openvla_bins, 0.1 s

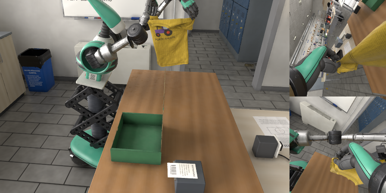R 20 -545 1626, -15 86 49, 20 -46 86, 0, tips 18 43 123, 21 57 126, 5 56 126, -13 49 122, -28 51 110. L 320 -533 1607, 50 78 38, -14 -37 92, 0, tips 16 -46 122, 20 -58 126, 4 -55 124, -13 -51 122, -28 -52 110. Base. Camera 1597, 1 -87 -49

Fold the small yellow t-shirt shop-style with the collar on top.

128 133 130 128 128 128 0 128 128 128 128 128 128 128 128 128 128 128 128 128 128 128 128 133 130 128 127 129 0 128 128 128 128 128 128 128 128 128 128 128 128 128 128 128 128 128 128
